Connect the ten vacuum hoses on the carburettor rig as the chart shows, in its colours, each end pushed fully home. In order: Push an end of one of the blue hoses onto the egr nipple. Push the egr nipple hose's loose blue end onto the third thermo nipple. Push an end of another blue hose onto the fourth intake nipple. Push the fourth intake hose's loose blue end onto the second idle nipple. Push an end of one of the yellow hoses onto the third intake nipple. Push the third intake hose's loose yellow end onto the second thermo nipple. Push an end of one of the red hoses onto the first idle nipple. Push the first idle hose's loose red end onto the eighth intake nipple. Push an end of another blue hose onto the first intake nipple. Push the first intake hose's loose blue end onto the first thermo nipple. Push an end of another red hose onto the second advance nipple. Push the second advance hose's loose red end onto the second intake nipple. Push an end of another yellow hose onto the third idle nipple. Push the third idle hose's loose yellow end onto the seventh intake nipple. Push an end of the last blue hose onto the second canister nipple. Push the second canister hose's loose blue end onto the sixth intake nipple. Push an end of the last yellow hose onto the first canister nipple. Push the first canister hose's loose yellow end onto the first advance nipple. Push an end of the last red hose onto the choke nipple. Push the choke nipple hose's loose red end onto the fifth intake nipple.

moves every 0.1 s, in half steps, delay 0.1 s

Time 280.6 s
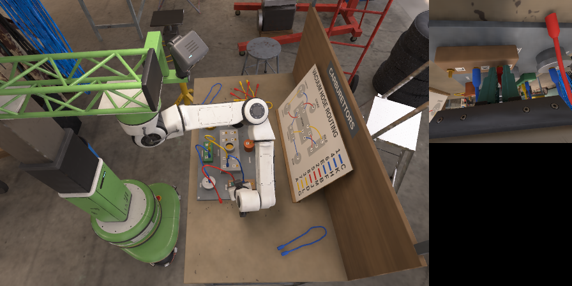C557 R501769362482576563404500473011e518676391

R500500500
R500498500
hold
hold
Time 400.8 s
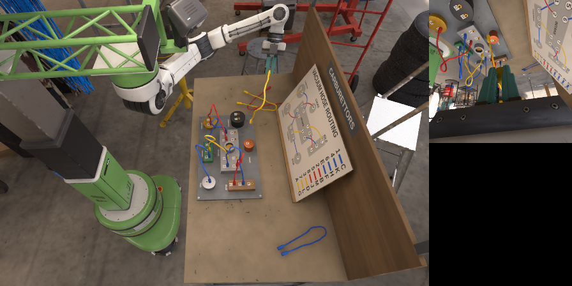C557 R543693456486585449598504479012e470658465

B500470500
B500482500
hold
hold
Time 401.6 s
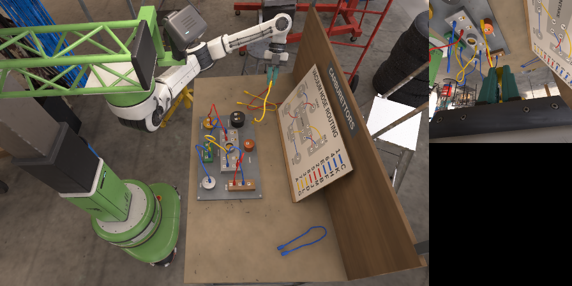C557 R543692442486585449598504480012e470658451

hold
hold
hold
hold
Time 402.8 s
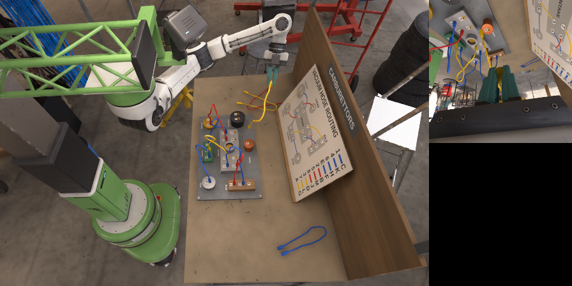C557 R543692443486585449598504480012e470658451

hold
hold
hold
hold
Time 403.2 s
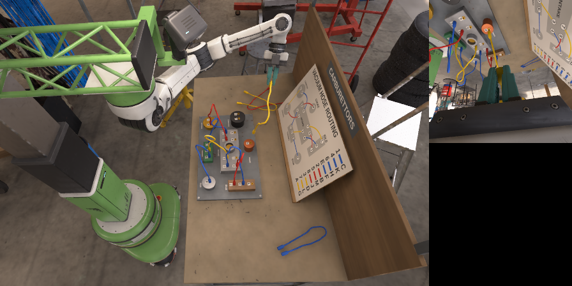C557 R543692443486585449598504480012e470658451

hold
hold
hold
hold
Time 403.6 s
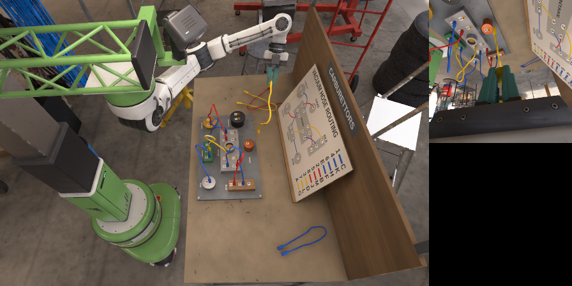C557 R543692443486585449598504480012e470658451

hold
hold
hold
hold
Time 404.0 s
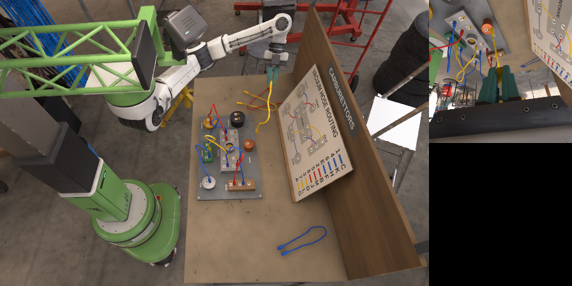C557 R543692443486585449598504480012e470658451

hold
hold
hold
hold
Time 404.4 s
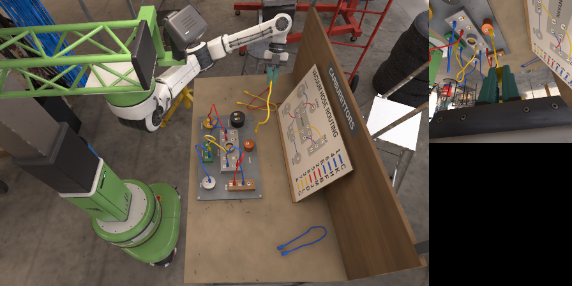C557 R543692443486585449598504480012e470658451

hold
hold
hold
hold
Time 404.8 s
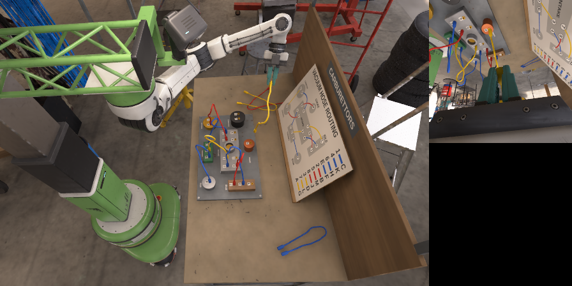C557 R543692443486585449598504480012e470658451

hold
hold
hold
hold
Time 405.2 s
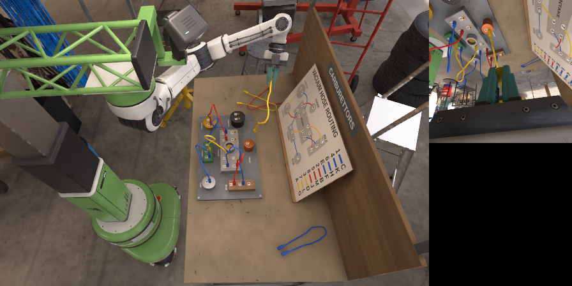C557 R543692443486585449598504480012e470658451

R500498488502512497500e502490501
R502498478503522495500e503476502
R503500473504528493500e508470503
R500500474504528493500
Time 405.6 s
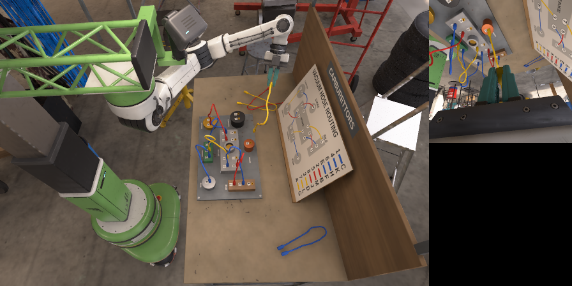C557 R543692440484586451596502472012e470656451

R502498471504532493500
R502498466505536492500
R503500464505536492500
R502500466505536492500
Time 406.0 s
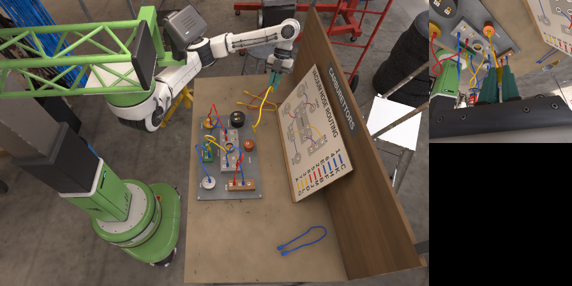C557 R544692434478588459587498450012e472654450

R504500467505538492500
R505500465505538492500
R503500464505536492500
R504498467505536492500
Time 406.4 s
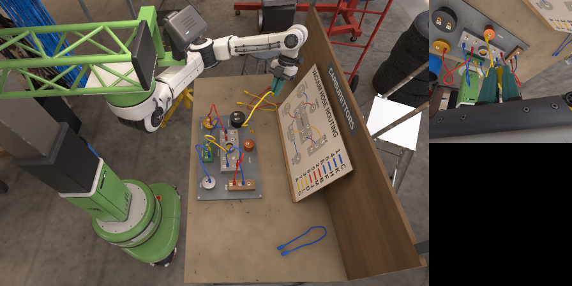C557 R545693427474591469570496428012e475654449

R505498465505536492500
R505500465507538493500
R505500465507538493500
R505498465505536492500
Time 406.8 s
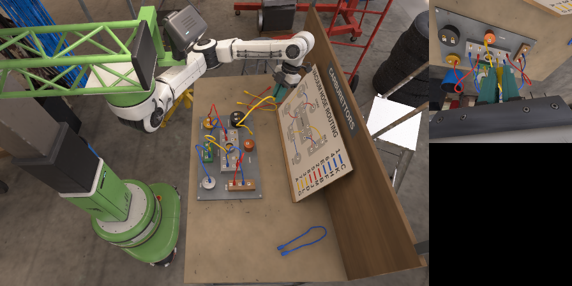C557 R546693420473594481548496412012e479653447

R505498465505536492500
R505500465505536492500
R506502464504538493500
R504504463503538495500
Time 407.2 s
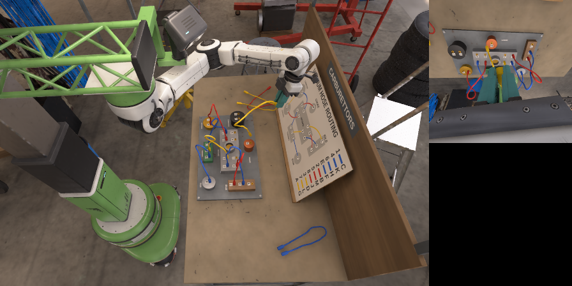C557 R547693412475597492522498402012e482652445

R504504460505536496500e522506483
R503506457504536498500
R502508454504538500500
R501510453503538502500
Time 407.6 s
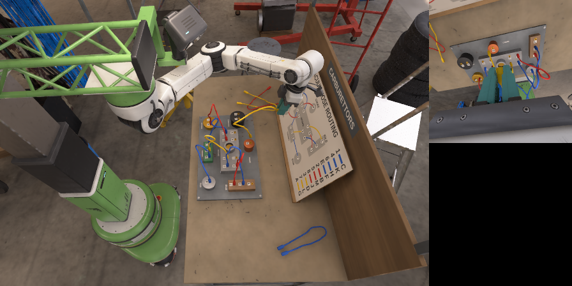C557 R548694404477597501495500400012e486653442

R502512452502538504500
R502512452502538504500
R500512451504538505500e531490472
R500512451504538505500e532486471
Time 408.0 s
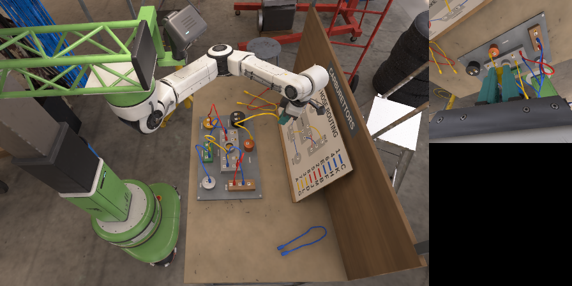C557 R548697394477597510467502406012e492653436

R500512451503538507500e530486471
R501512449503538507500e531478470
R501512449502538504500e531460470
R501514449502538504500e532448468
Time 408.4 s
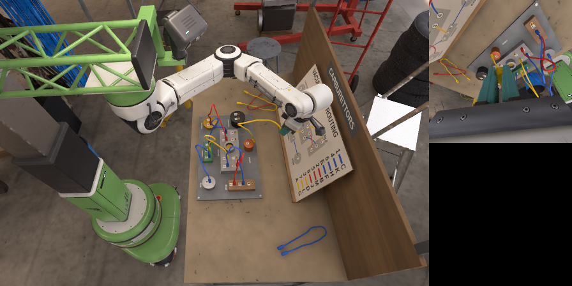C557 R548699383477595520442502419012e499649430

R502512452504538505500e530444462
R502514452504536505500e533446455
R502518454506534506500e530450452
R500522458507532507500e530462448
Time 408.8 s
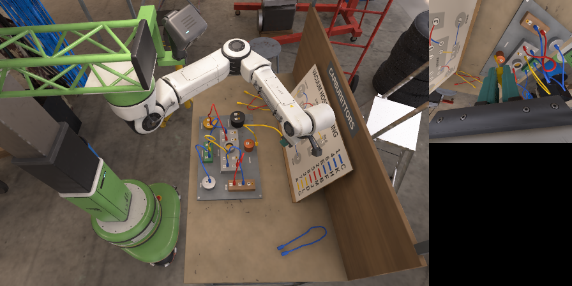C557 R549702373480594528421502438012e506638422

R502526463511526509500e534470438
R502534471515522510500e535480432
R503544476520516513500e536494423
R502550482523512512500e534510422
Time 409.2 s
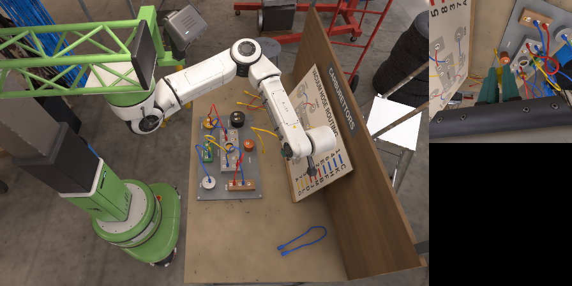C557 R549709365481590539411501455012e513632409

R499556487528508512500e533516412
R495560492529504514500e530526410
R492560495528502512500
R484560499524502510500
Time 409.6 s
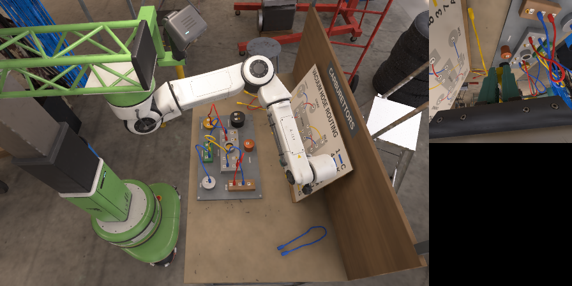C557 R549720362475578557408500461012e519635391

R476558501519500507500
R469556500516500505500
R462552500512500503500
R454552498508500503500
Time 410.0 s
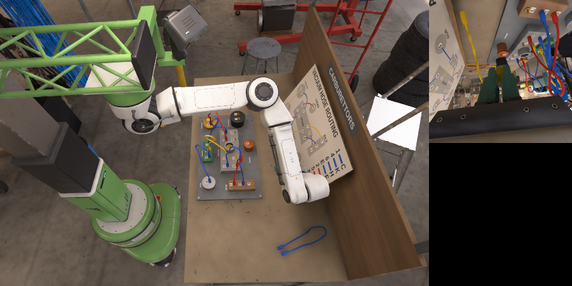C557 R545733362471567568408500461012e522645381

R448550500
R447548502
R448548503
R452548501
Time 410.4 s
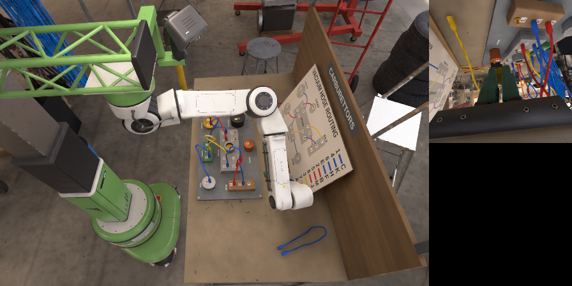C557 R534744362470564571408500461012e521652381

R458548500
R465548499
R471544501
R478538501e490540508
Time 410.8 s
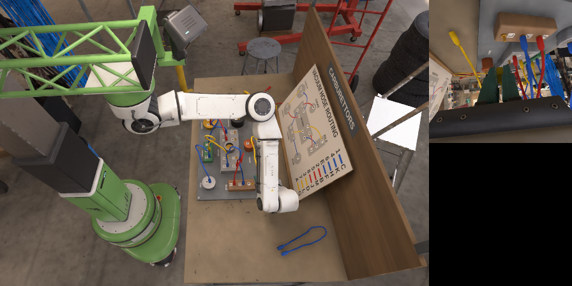C557 R525754362470564570408500461012e520659381

R486530500e490538508
R493526500
R497520501
R498514499
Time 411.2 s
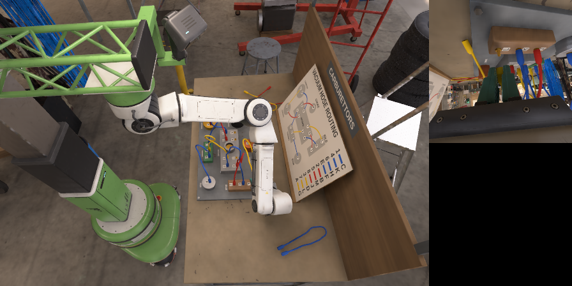C557 R522761362470564570408500461012e519666381

R500506500
hold
hold
hold
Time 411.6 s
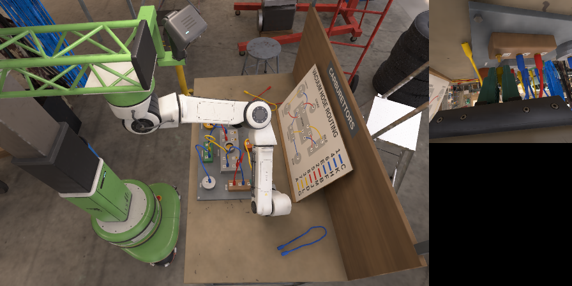C557 R522764362470565570408500461012e518667381

hold
hold
hold
hold
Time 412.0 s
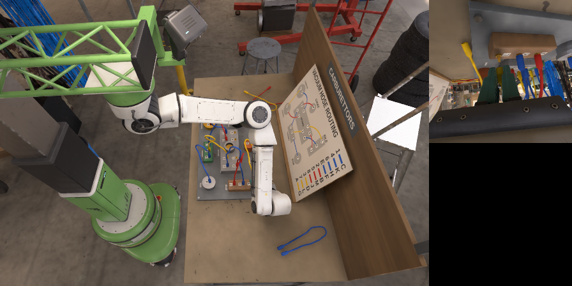C557 R522763362470565570408500461012e518667381

hold
R500506500495502497500
R498514499489502495500
R498516499
R498514499
